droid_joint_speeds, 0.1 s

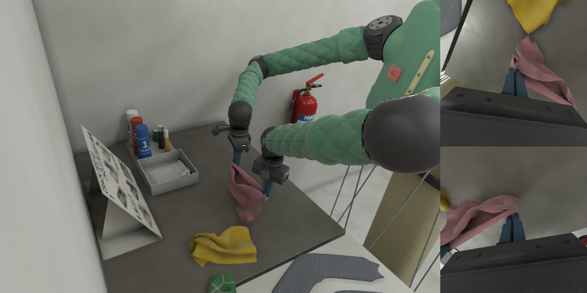R joints 58 43 -76 116 65 -92 -116, 649 -130 136, 0 0 -100, 9 -100 0, 3. L joints 99 30 -127 121 -101 58 -44, 587 63 136, 0 0 -100, 69 -73 0, 2. Torso joints 856. Base. Camera 915 819 838, -17 -82 -55, -98 18 3

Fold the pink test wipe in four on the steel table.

[-0.19, 0.07, -0.11, 0.05, -0.21, 0.16, 0.03, 0.98, -0.35, -0.03, 0.06, 0.03, -0.38, 0.08, 0.34, 1.00, 0.010, 0.000, 0.000, 0.00]
